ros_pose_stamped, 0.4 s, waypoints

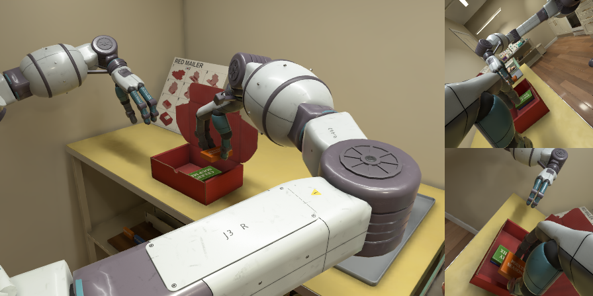R 778 133 985, 6 -1 -100, 6 100 0, 42, tips 22 23 153, 30 86 155, 6 86 154. L 751 436 1008, 13 -27 -95, 5 96 -26, 77, tips 22 -9 153, 30 -106 155, 6 -107 154. Base. Camera 141 -510 1377, 66 64 -40, 70 -72 0
right_pose: {position: {x: 0.7784, y: 0.1333, z: 0.9846}, orientation: {x: 0.030, y: 0.999, z: -0.002, w: 0.030}}
right_gripper: {position: 0.0422}
right_thumb: {thumb_x: 0.0218, thumb_y: 0.0233, thumb_z: 0.1532}
right_index: {index_x: 0.0303, index_y: 0.0859, index_z: 0.1546}
right_middle: {middle_x: 0.0063, middle_y: 0.0860, middle_z: 0.1542}
left_pose: {position: {x: 0.7509, y: 0.4363, z: 1.0078}, orientation: {x: 0.018, y: 0.988, z: -0.135, w: 0.068}}
left_gripper: {position: 0.0770}
left_thumb: {thumb_x: 0.0217, thumb_y: -0.0092, thumb_z: 0.1531}
left_index: {index_x: 0.0296, index_y: -0.1062, index_z: 0.1546}
left_middle: {middle_x: 0.0061, middle_y: -0.1070, middle_z: 0.1544}
base: {forward: 0.0000, left: 0.0000, turn_left: 0.000}

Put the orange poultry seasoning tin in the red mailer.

right_pose: {position: {x: 0.7838, y: 0.1954, z: 0.9454}, orientation: {x: 0.031, y: 0.999, z: 0.000, w: 0.033}}
right_gripper: {position: 0.0273}
right_thumb: {thumb_x: 0.0244, thumb_y: 0.0484, thumb_z: 0.1481}
right_index: {index_x: 0.0297, index_y: 0.0689, index_z: 0.1500}
right_middle: {middle_x: 0.0065, middle_y: 0.0777, middle_z: 0.1515}
left_pose: {position: {x: 0.7505, y: 0.4362, z: 1.0072}, orientation: {x: 0.018, y: 0.988, z: -0.136, w: 0.068}}
left_thumb: {thumb_x: 0.0218, thumb_y: -0.0090, thumb_z: 0.1531}
left_index: {index_x: 0.0295, index_y: -0.1060, index_z: 0.1546}
base: {forward: -0.0002, left: -0.0001, turn_left: 0.000}
